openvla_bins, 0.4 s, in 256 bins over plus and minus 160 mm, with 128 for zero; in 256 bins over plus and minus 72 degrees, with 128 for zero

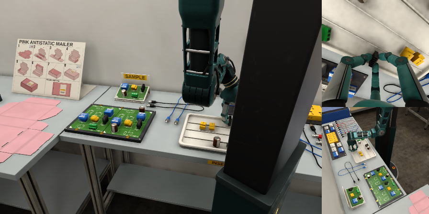R 285 50 937, 0 87 49, -97 -12 23, 20, tips 0 -18 152, 16 9 153, -16 9 153. Base. Camera 534, -1 -87 -49

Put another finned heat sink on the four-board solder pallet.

128 129 129 128 128 128 0 128 133 125 121 124 124 136 124 124 128 128 128
